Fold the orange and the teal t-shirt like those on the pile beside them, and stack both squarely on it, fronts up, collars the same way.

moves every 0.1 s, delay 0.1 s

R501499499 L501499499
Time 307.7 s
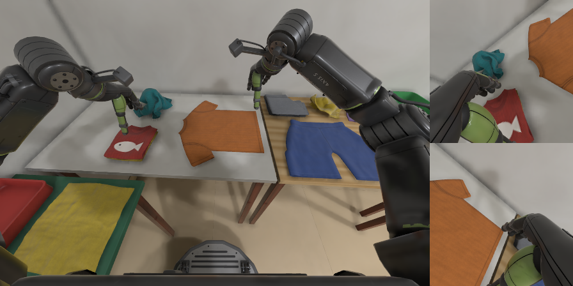C548 R531568369500600500500500600096t515488623i521606624m504606625r487607622l472604602e591552308 L433574346500600499499499400096t515512623i521394624m504394625r487393622l472396602e378562283

B505500500
B516500500
B529500500
B538500500
B539500500
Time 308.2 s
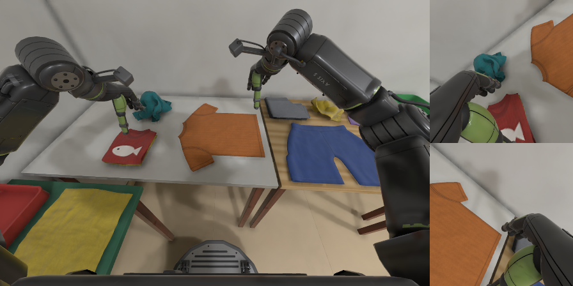C547 R531568369500600501500499600096t515488623i521606624m504606625r487607622l472604602e591553307 L433574347500600500499500400096t515512623i521394624m504394625r487393622l472396602e378563283

B532500500
B518500500
hold
hold
hold
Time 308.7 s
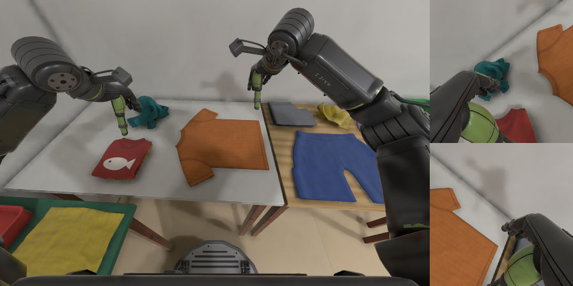C548 R531568367500600500500500600096t515488623i521606624m504606625r487607622l472604602e591552306 L433574344500600499499499400096t515512623i521394624m504394625r487393622l472396602e378562282

hold
hold
hold
hold
hold
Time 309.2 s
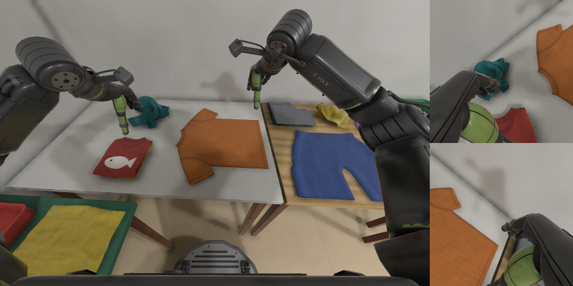C548 R531569369500600500500500600096t515488623i521606624m504606625r487607622l472604602e591552307 L433575346500600499499499400096t515512623i521394624m504394625r487393622l472396602e378563283

hold
hold
R503504495t500511501i500489501m500488500r500488500l500491504 L507503496t500489501i500511501m500512500r500512500l500509504
R505509491 L514507493
R507512487t500513501i500487501m500488500r500489500l500493504 L518509490t500487501i500513501m500512500r500512500l500507504
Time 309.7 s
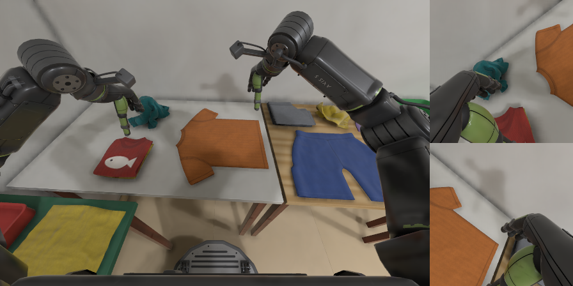C548 R532570367500600500500500600092t515493624i521599626m504600625r488600622l472600605e592553307 L435576345500600499499499400091t515507624i521401626m504400625r488399622l472400605e379563284

R508513486t500512500i500489500m500488500r500489500l501494503 L520510488t500488500i500511500m500512500r500512500l501506503
R508514485t500513500i500488500m500488500r500488500l501486503 L522512488t500488500i500512500m500512500r500512500l501514503
R508515484t500512500i500490500m500488500r500488500l501489502 L523512488t500488500i500510500m500512500r500512500l501511502
R508516483t500501500i500501500m500499500r500494500l500493501 L524513486t500499500i500499500m500501500r500505500l500507501
R509517483t500510500i500496500m500497500r500495500l500496500 L525514486t500490500i500504500m500502500r500505500l500504500
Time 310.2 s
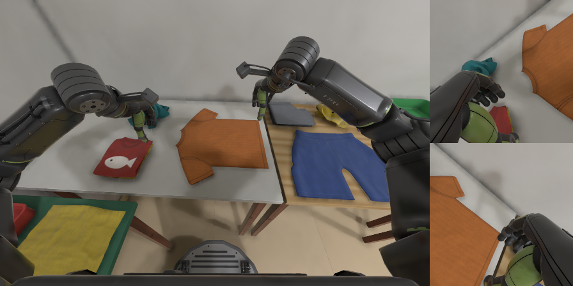C548 R535578360500600500500500600056t515512624i521582626m504582625r488583622l473584609e599558303 L447582339500600500499500400056t515489624i521418626m504418625r488418622l473416609e382566288

R510517482t500503500i500496500m500496500r500496500 L526514485t500497500i500504500m500504500
R510517481i500496500l500497500 L527514485i500504500m500505500r500503500l500503500e512503513
R509518481t500502500i500498500m500498500 L527515485t500498500i500502500m500501500e511494513
R509518482t501516497i500492499m500496499 L527514485t501484497i500508499m500504499e513492515
R509517482t500499500i500499500m500499500 L526514485t500500499i500501500m500501500e514495515
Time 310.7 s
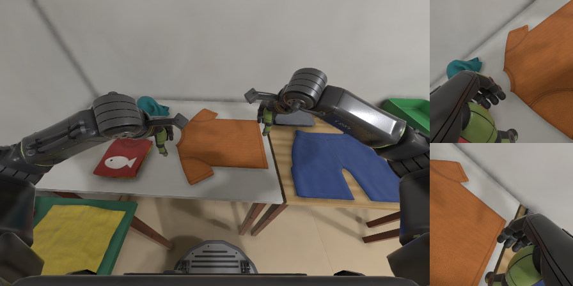C548 R540588350500600500500500600048t515516625i521579626m504579625r488578622l473580609e607563295 L461591331499600500500500400048t515484625i521421626m504420625r488421622l473420609e389568295

R509517482500501500500t500497500i500499500 L525514486t500503500i500501500e514495515
R508516483i500503500 L524513487i500497500e517490516
R507516484 L523513487e516494515
R507515485 L521511488e518496514
R507513486 L519510488e517494513
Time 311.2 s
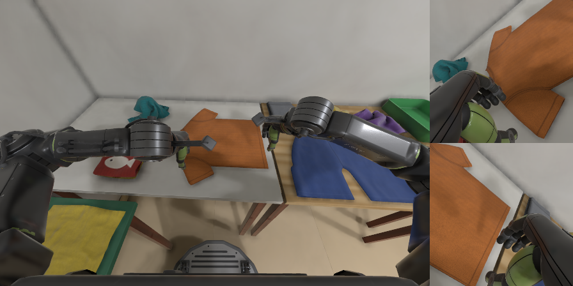C548 R545598341500600500501500600047t515516624i521578625m504578625r488578622l473580609e613567287 L474599324500600500499500400047t515484624i521422625m504422625r488421622l473420609e398565303

R506511487 L517510489e516492512
R505509489 L514508492e514490510
R502505493 L508504495e508495506
Le502498502
L499499499
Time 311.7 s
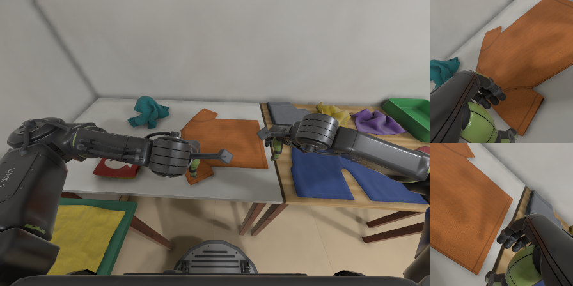C548 R547603336499600500501500600047t515516624i521578625m504578625r488578622l473580609e617568281 L481603320499600500499500400047t515484624i521422625m504422625r488421622l473420609e406561309

hold
R499499499
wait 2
L499498499
R499498499
L499499499
hold
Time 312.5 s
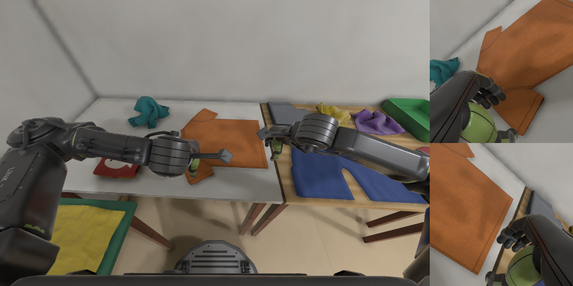C548 R547603336500600500501500600047t515516624i521578625m504578625r488578622l473580609e617568281 L481603320500600500499500400047t515484624i521422625m504422625r488421622l473420609e406561309

R499499499
R499502499 L498502499501501499500
R498506498 L497506500
R498510498501501500500 L495510500501501500500
R498513499501502499500 L495513501501501500500
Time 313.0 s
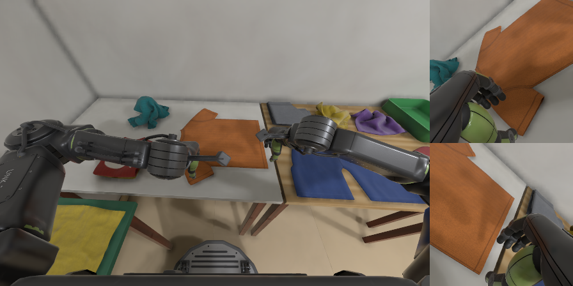C548 R547605336499600500501500600047t515516624i521578625m504578625r488578622l473580609e617569281 L481605320500600501498501400047t515484624i521422625m504422625r488421622l473420609e405562308

R498515499501502499500 L495514501501502500500
R498516499501502500500 L495515501501502500500
R499516498501502500500 L496517500501501500500
R499516498 L498517500501501500500
R499516499501501500500 L499516500501501500500
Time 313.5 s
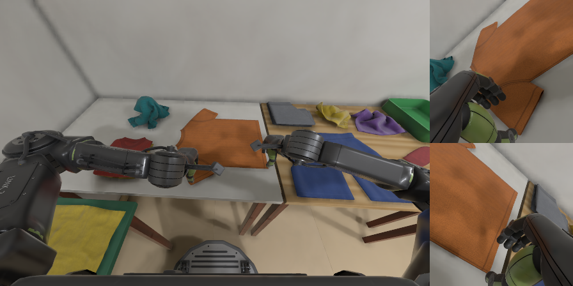C548 R546614336500600502505498600047t515516624i521578625m504578625r488578622l473580609e616573280 L479614321500600502496502400047t515484624i521422625m504422625r488421622l473420609e401567305

R500515499 L499515499e498507497
R500514499 L499514499e499505498
R500512499 L500512499e500505499
R499507499 L500508499
R499502499 L499503499
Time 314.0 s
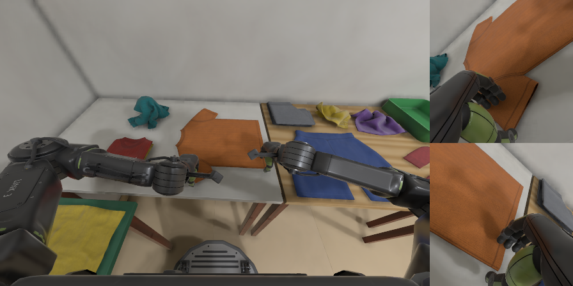C548 R546622336500600503506497600047t515516624i521578625m504578625r488578622l473580609e616577279 L478622321500600503495503400047t515484624i521422625m504422625r488421622l473420609e401570304

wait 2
L500499499
R500500499 L500500499
R500503500 L500503499
R500503500 L500503499
hold
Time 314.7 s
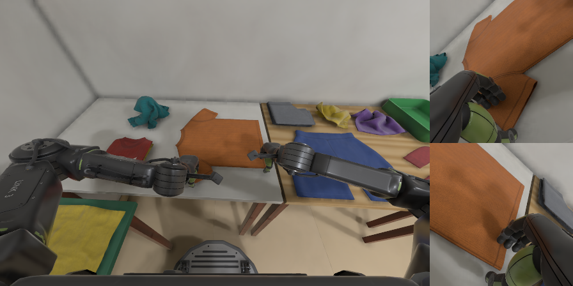C548 R546623336500600503506497600047t515516624i521578625m504578625r488578622l473580609e616577278 L478623321500600503495503400047t515484624i521422625m504422625r488421622l473420609e401571304

hold
R499501499 L499501500
R499502499 L499502500
hold
hold
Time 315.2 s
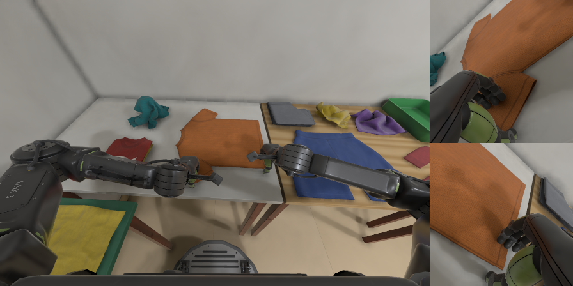C548 R546624336500600503506497600047t515516624i521578625m504578625r488578622l473580609e616578278 L478624321500600503495503400047t515484624i521422625m504422625r488421622l473420609e401572303

R500499499
hold
hold
R500501499 L500501499
R500502499 L500502499
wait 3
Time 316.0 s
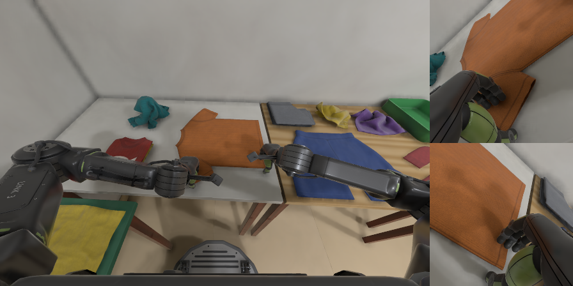C548 R546625336500600503505497600047t515516624i521578625m504578625r488578622l473580609e616578278 L478625321500600503495503400047t515484624i521422625m504422625r488421622l473420609e401572303

Rm500501500 L500501499
R499502499 L500503499
hold
R500502499
Lm500501500
hold
Rt500504500i500495500m500496500r500495500l500496500 Lt500495500i500505500m500505500r500505500l500504500
R500502500m500495500 L499502500m500505500
R500502501t500505500r500495500l500496500 L499502501i500505500m500505500r500505500l500504500
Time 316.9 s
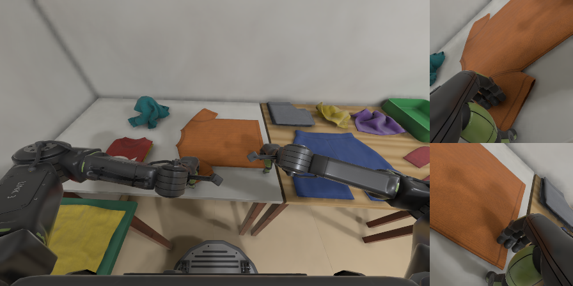C548 R546625336500600503505497600045t515516624i521576625m504576625r488576622l473579609e616578278 L479625322500600503495503400044t515484624i521424625m504424625r488424622l473421609e401573304

R500502502i500495500m500496500r500495500l500496500 L499502502i500505500m500505500r500505500l500504500
R500502503t500505500i500495500m500496500r500495500l500496500 L499503503t500496500i500505500m500505500r500505500l500504500
R500502503m500496500r500495500l500495500 L499503503i500505500m500505500r500505500l500504500
R500502502t500499500i500495500m500496500r500494500l500495500 L499503503t500495500i500505500m500505500r500505500l500505500
R500502502t500499500i500495500m500496500r500494500l500495500 L499503503t500494500i500505500m500505500r500505500l500505500
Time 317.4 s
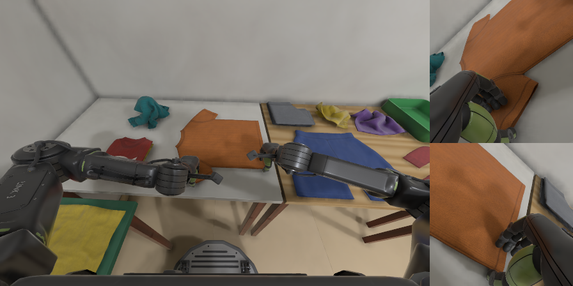C548 R546625337500600503506497600036t515519624i521569625m504570625r488568622l472572609e615578279 L479625323500600503495503400036t515482624i521431625m504431625r488431622l473428609e401573304

R500502502i500495500m500496500r500494500l500495500 L499503503i500505500m500505500r500505500l500505500
R500502502i500495500m500496501r500494500l500495500 L499503503t501493500i500505500m500505500r500505500l500505500
R500502502i500495500m500496501r500494500l500495500 Lt501493500i500505500m500505500r500505500l500505500
R500502502i500495500m500496500r500494500l500495500 L499503502t501492500i500505500m500505500r500505500l500505500
R500503502i500495500m500495500r500494500l500495500 L499503503t500492499i500505500m500505500r500505500l500505500
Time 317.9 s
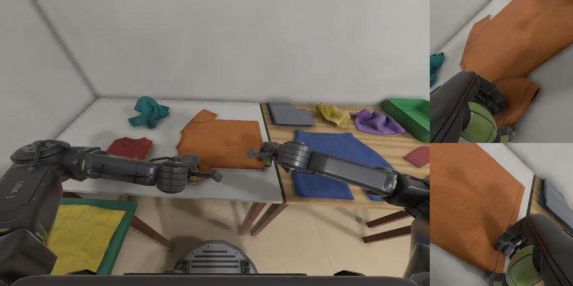C548 R546625339500600503506497600031t515517624i521562625m504563625r488559622l472564609e615578279 L479625324500600503495503400025t515478625i521439625m504439625r488439622l472435609e401572304

R500503502i500495500m500495500r500494500l500495500 L499503503t500491499i500505500m500505500r500505500l500505500
R500503502i500495500m500496500r500494500l500494500 L499503503t500492499i500505500m500505500r500506500l500505500
R500503502i500494500m500495500r500494500l500494500 L499503502t500494500i500505500m500505500r500506500l500506500
R500503501i500495500m500496500r500494499l500494500 L499503501t500495500i500505500m500504500r500506500l500506500
Ri500494500m500496501l500494500 Lt500495500i500505500m500504500r500506500l500506500
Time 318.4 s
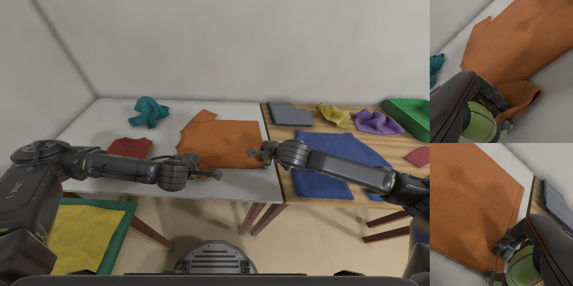C548 R546624340500600503506497600023t515517624i521555626m504556625r487550622l472556609e615578280 L479625325500600503495503400007t515469624i521446625m504447625r488447622l472443609e401572303

Ri500494499m500496500l501494500 Lt500494500i500505499m500504500r500505500l500506500
Ri500494499m500495500 L499503499t500494500i500505499m500504500
Rm500495500 Lt500493500m500505500l501503500
Lt500491498m500501500
Rt501513499i500498499m500499500 Lt502477491i499513495m500505497
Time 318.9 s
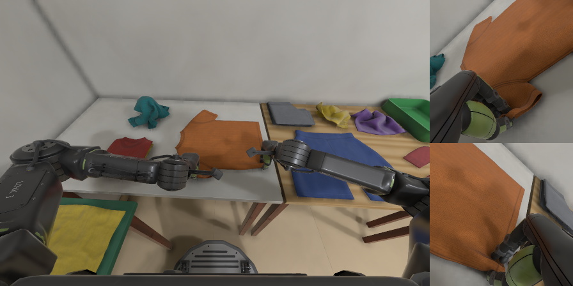C548 R546625340500600503505497600014t515519624i521546624m504548625r487547621l473549609e615578280 L479625326500600503495503400000t515466626i521449626m504451626r488453622l472451610e401572304

Rt502527494i499492496m500497498 Lt504464483i497520491m501509495
Rt504540487i498486492m501494496 Lt505461480i496523489m501511494
Rt504538485i498486492m501491496 Li495521489
hold
Li496522489
